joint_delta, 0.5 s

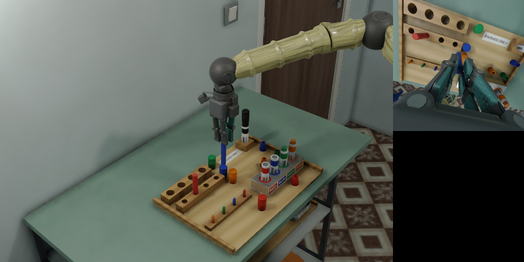R joints 108 28 70 87 106 80 -122, 828 -65 207, 0 0 -100, -5 -100 0, 12. Torso joints 653. Camera 42 979 1105, 54 -63 -56, -77 -64 -3

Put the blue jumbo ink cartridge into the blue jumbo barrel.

R554617492652501516531497
